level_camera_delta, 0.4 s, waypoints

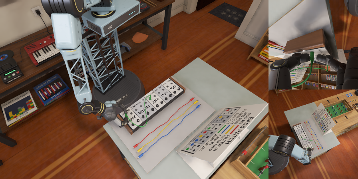R -98 916 450, 68 73 11, -15 -1 99, 19, tips 0 -23 157, 30 121 160, 0 20 160, -30 122 159. Base. Camera 1787, -5 82 57, 100 6 0

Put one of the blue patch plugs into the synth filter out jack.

R498493499500500500499t500501500i500504496m500500500r500503498 B500500500
